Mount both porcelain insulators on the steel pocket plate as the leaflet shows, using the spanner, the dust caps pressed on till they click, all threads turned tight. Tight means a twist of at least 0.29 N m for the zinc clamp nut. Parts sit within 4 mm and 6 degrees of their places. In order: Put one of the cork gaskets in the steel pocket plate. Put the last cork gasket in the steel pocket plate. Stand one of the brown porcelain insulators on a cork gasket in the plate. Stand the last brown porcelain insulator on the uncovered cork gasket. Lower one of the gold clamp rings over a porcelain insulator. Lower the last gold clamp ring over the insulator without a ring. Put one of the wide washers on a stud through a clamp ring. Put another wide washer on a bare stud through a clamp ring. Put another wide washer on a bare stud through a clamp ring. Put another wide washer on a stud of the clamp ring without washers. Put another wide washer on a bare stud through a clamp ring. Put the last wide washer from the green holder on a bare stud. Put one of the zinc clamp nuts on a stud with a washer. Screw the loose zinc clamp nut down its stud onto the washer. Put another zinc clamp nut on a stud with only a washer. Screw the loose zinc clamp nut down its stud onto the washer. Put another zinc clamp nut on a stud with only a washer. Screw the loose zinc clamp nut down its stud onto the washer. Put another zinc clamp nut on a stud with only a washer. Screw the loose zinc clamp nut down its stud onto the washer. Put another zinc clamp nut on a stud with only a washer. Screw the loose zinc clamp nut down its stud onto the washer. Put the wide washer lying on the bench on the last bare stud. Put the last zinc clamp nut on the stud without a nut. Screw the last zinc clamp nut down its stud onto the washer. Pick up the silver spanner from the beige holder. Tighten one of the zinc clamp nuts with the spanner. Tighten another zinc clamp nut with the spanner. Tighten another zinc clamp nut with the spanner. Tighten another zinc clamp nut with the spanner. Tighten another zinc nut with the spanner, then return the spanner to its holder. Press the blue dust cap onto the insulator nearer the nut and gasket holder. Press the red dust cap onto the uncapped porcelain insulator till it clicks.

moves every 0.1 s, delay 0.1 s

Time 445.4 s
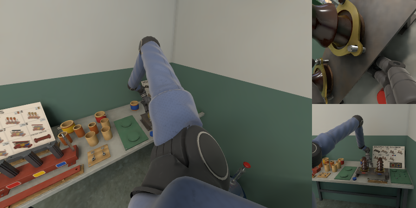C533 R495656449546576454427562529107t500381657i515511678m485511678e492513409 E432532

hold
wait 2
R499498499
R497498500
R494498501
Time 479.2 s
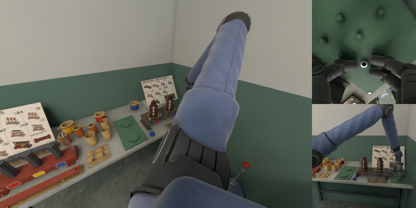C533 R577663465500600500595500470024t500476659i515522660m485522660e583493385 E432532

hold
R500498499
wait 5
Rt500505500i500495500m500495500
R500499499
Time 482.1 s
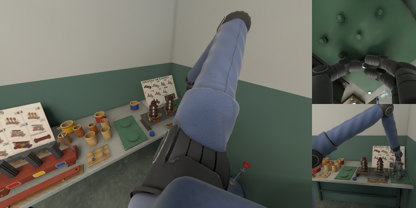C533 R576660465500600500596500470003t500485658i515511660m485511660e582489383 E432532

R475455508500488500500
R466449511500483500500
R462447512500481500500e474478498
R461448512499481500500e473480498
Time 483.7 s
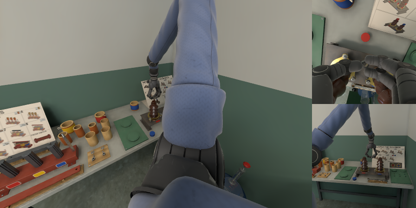C533 R490624454501600500564499577003t500485658i515511660m485511660e533460379 E432532

R492529467500485502500
R499519478500491501500
R501509488500495501500
R501501495
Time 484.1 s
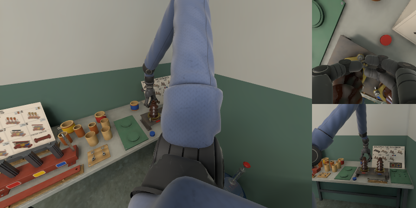C533 R488634444500600501550500586003t500485658i515511660m485511660e531462380 E432532

hold
Ri500496498
hold
hold
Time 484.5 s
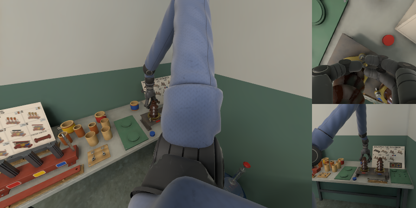C533 R488634444499600500550500586003t500485658i515511660m485511660e532462380 E432532

Ri500497498
R502498498t500501500
hold
hold
R500499499
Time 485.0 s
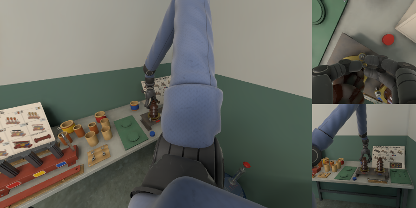C533 R488634444499600500550500586003t500485659i515511660m485511660e532462380 E432532

hold
R500499499
R500501498
R500503498
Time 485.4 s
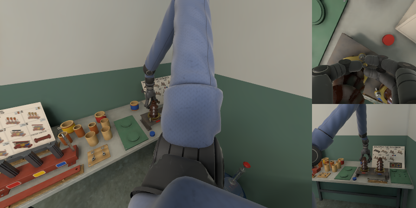C533 R488635444499600500550500586003t500485659i515510660m485511660e532462381 E432532

R500504498
R499504498
R499503498
R499503498
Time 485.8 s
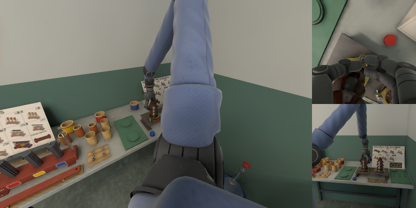C533 R488637443499600500550500586003t500485659i515510660m485511660e531464382 E432532

R499503498
R500504498
R500504498
R500504498
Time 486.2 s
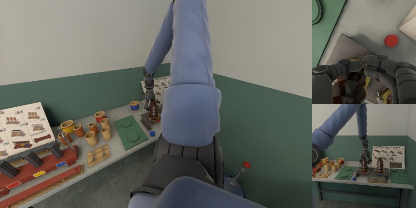C533 R487640443499600500550500586003t500485659i515510660m485511660e531465384 E432532

R500504498
R500504498
R500504499
R500503499
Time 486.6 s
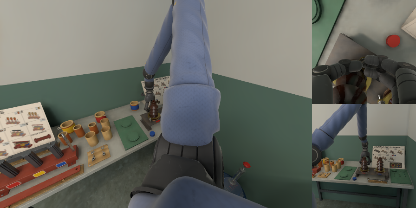C533 R487642443499600500550500586004t500484659i515510659m485511659e531467385 E432532

R500504499t500504498i500499500
R501498499i500499500m500498500
hold
Ri500498499
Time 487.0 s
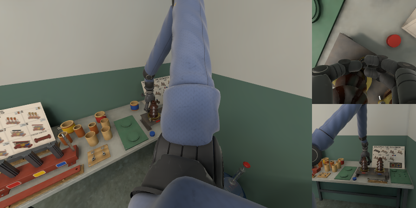C533 R487642443499600500550500586004t500484659i515510660m485511660e531467385 E432532

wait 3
R500499499500508500500
R500499500500515500500
R501498500500517500500
R501498500500516500500
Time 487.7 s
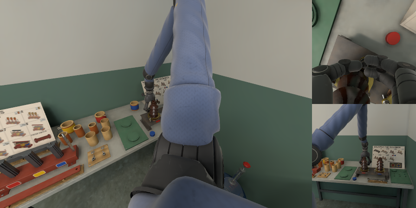C533 R487642443500600500562500578004t500484659i515509659m485511660e534468386 E432532

R501497500500510500500
R500496500
hold
hold
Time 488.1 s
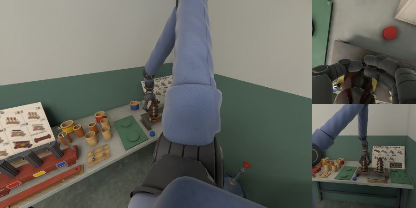C533 R487641443500600500571500570003t500485659i515509659m485511661e535469386 E432532

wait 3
R501496499
R501494499
R501494499500495500500
R501494499500489500500t500504498m500496498
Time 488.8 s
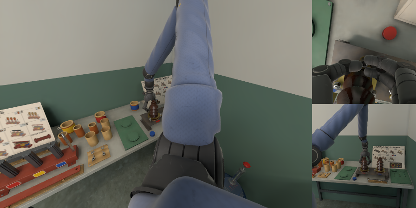C533 R487640442500600500569500572002t500485659i515509659m485511660e535467385 E432532

R500494500500486500500i500499500m500497498
R500495499500486500500i500499500
R501497498500489500500t500501500i500498500m500499500
hold
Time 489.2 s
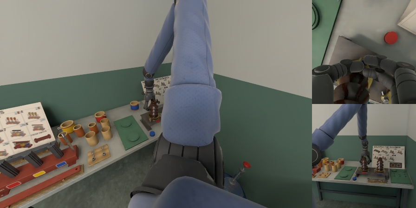C533 R487639443500600500555500583000t500488657i515508659m485508659e532466384 E432532

R500498499t500501500
R501498499t500501500i500499500m500499500
R501500498500499500500t500501500m500499500
R500503498500498500500t500501500i500499500m500499500
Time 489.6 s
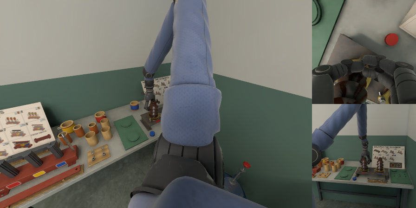C533 R487640443500600500552500585000t500490657i515506659m485507659e532466384 E432532

R500504499500498500500t500501500m500499500
R500504499i500499500m500499500
R500504498t500501500
R501498499
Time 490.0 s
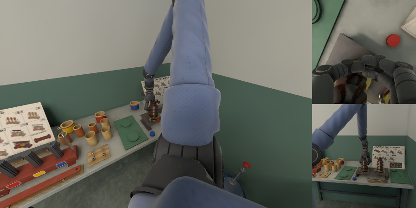C533 R487641443500600500551500586000t500491656i515505659m485506658e531467385 E432532

hold
Ri500499500
Rm500499500
hold
hold
Rt500501500
R500499499
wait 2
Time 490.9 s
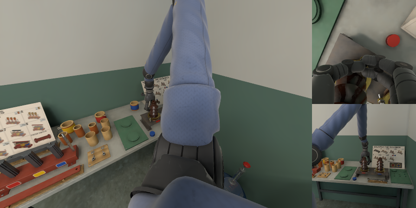C533 R487641443500600500551500586000t500491657i515505659m485506659e531467385 E432532

R499500498
R500500497
R501499497
R502499498
R502500498m500499500
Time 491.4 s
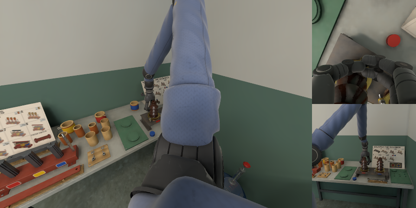C533 R487641442500600500551500586000t500491657i515505659m485505659e531466385 E432532

R502500499
R502499500
hold
R501500500
R500500500
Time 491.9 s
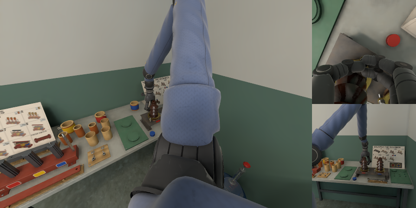C533 R487641443500600500551500586000t500491657i515505659m485505659e531467385 E432532

hold
R500499499
R500499498
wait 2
R501499498501502500500
R501499498501508500500
R500499499501514500500
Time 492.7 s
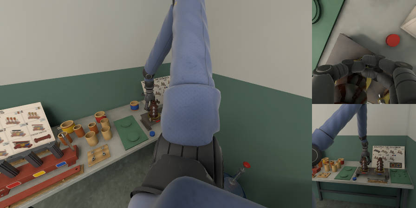C533 R487641443500600500556500583000t500491657i515505659m485505659e532467385 E432532

R500500499500517500500
R501499499500518500500
R501499499500518500500
R501500499500515500500
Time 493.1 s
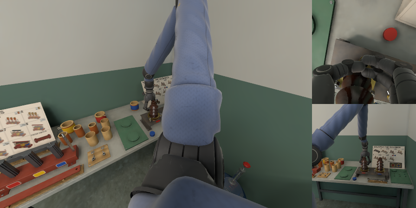C533 R487641443500600500576500565000t500491657i515505659m485505659e536469386 E432532

R501500499501508500500
hold
hold
R501497499
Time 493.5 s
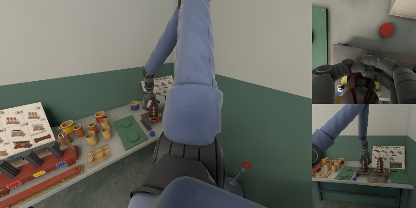C533 R487641443500600501580499560000t500491657i515505659m485505659e537469386 E432532

R501495499
hold
hold
Rt500501500
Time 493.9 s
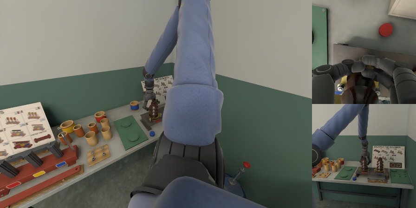C533 R487640443500600501580499560000t500491657i515505659m485505659e537469385 E432532

R500498499
hold
hold
Rt500500501
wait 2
R500498498
Rt500500499
R500498499
hold
Rt500501500
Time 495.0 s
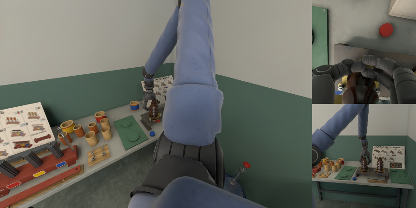C533 R487640443500600501580499560000t500491657i515505659m485505659e537468385 E432532

Rt500499500i500501500m500501500
Rt500495501i500507501m500507501
Rt500489502i500513501m500513501
Rt500489501i500514501m500514501
hold
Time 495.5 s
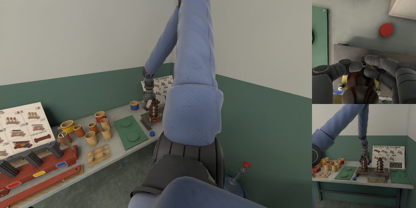C533 R487640443500600501580499560012t500481659i515516660m485516660e537468385 E432532

hold
hold
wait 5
R501500499
R501503499499501500500
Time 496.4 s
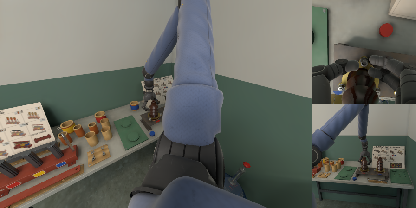C533 R487640443500600501580499560020t500478659i515521661m485521660e537469386 E432532

R501504499
R501503499
R501501498
hold
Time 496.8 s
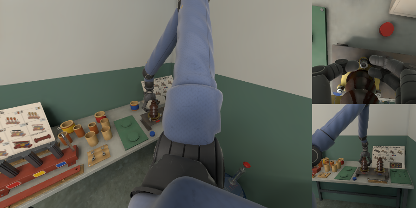C533 R488642443500600500580500559020t500478659i515521661m485521660e537470387 E432532

hold
hold
R506498498497500499500
R511498497496500498500
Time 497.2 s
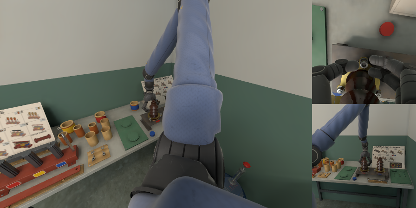C533 R488642443500600499580500559020t500478659i515521661m485521660e537470387 E432532

R506498501500500500500
R500499507503500502500
R499499512
R500500516t500503499
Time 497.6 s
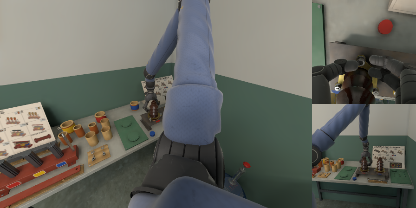C532 R489642444500600499580501560023t500475659i515521661m485521660e538471388 E432532

R506501515t500505499
R512501512t500508497
R506499511t500509497
R494499507t500508497
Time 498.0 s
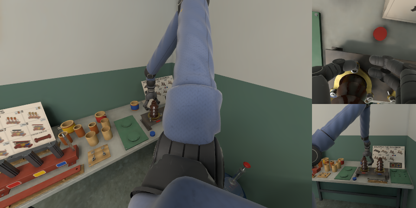C533 R491642451500600499581501559020t500479658i515521661m485521660e538473389 E432532

R477498499t500502499
R469498490t500498501
R475498487
R489498488
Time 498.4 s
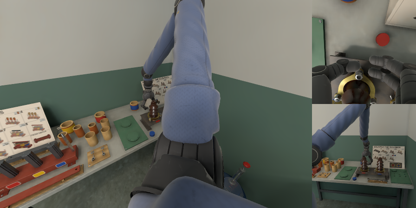C533 R481642449500600499580501559019t500480658i515521661m485521660e533473390 E432532

R503498491
R514498491t500499500
R514498488
R513500484m500498499
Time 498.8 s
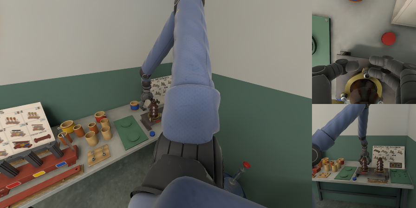C533 R484642445500600499580501560021t500478659i515521661m485523661e536472388 E432532

R516498487498500498500
R521498493497500497500m500496499
R512499501499500500500m500499500
R501500508502501502500
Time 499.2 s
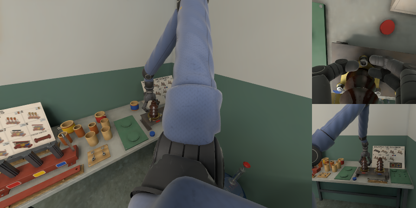C533 R490642442501600497580501560021t500477659i515521661m485520660e538471387 E432532

R499500513503501501500
R501500516t500503499
R507501515500500500500t500505499
R512501512t500508498
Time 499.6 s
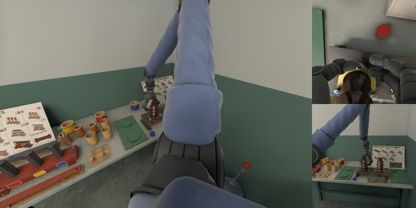C533 R489642448500600499580501559026t500471661i515521661m485520660e539472389 E432532

R507500511t500510497
R495500507t500508498
R478498499t500502499
R470498490t500498500
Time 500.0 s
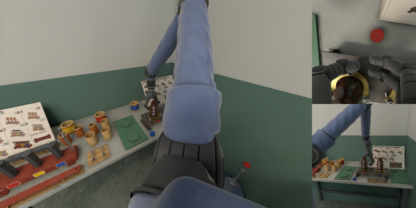C533 R486643451500600499581501559017t500481658i515521661m485520660e535474390 E432532

R475498487t500497501
R488498488
R503498491
R514498491
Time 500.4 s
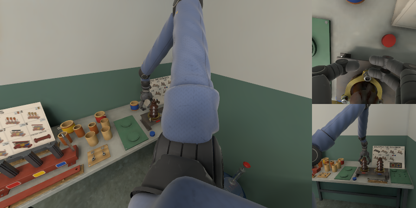C533 R480643447500600499580500559019t500479658i515521661m485520660e534473390 E432532

R514498488
R513499484
R516498487498500499500e501499499
R520498493497500498500m500497499
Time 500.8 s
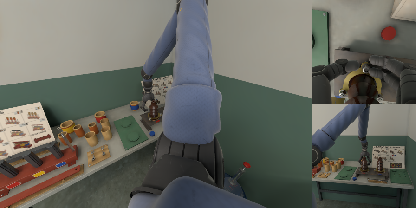C533 R487642442501600498580501560020t500479658i515521661m485521661e537471387 E432532

R512499501500500499500
R502500508502500501500
R499500513502501502500
R501500516501501501500
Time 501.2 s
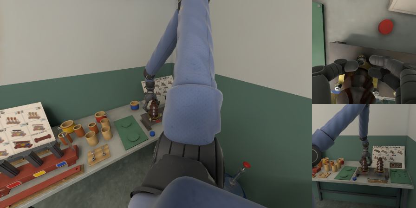C532 R489642444500600499580501560023t500475659i515521661m485520660e538471388 E432532

R507501515t500504499
R511501512t500508497
R506500511t500510496
R495499508t500509497
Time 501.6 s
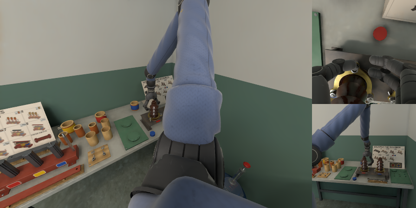C533 R491643450500600499581501559022t500476659i515521661m485520660e538473389 E432532

R478498499t500503499
R469498490t500498501
R475498487
R488498488
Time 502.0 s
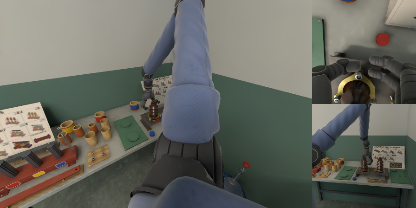C533 R481643449500600499581500559019t500479658i515521661m485520660e533474390 E432532

R503498490
R514498491
R515498489m500501500
R513499484
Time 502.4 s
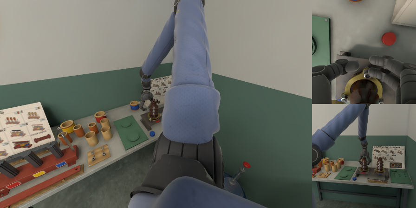C533 R483643446500600500581500559020t500479658i515521661m485522661e536472388 E432532

R510498488m500498499
R510499495m500497499
R507500499
hold
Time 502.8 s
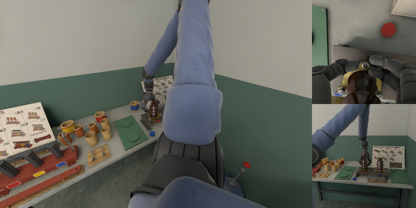C533 R487643443500600499581501559020t500478658i515521661m485521660e538471388 E432532

hold
hold
R507497496498500498500
R512497496497500497500
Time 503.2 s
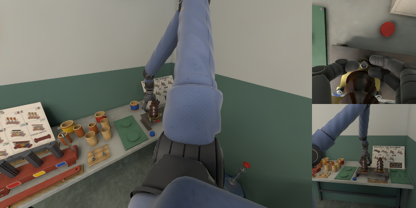C533 R489643442501600498581500559020t500478658i515521661m485520660e538471387 E432532

R506498501500500500500
R500499507503500502500
R499500513
R500500517
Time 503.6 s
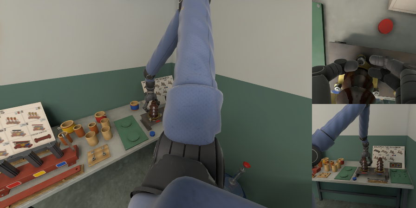C532 R489642445500600499580501560024t500474660i515521661m485520660e538471388 E432532

R507502515t500505498
R512500511501500500500t500508497
R506499510t500510496
R495499508t500509497
